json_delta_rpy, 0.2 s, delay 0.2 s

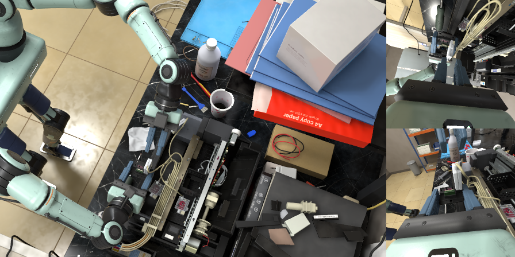R 518 -100 127, 0 95 -32, 100 0 0, 55. L 538 -51 211, 5 -75 -66, 99 11 -4, 21. Camera 715 -493 1478, -7 39 -92, 93 36 8

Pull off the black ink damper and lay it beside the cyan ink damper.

{"right": {"grip": 0.48}}
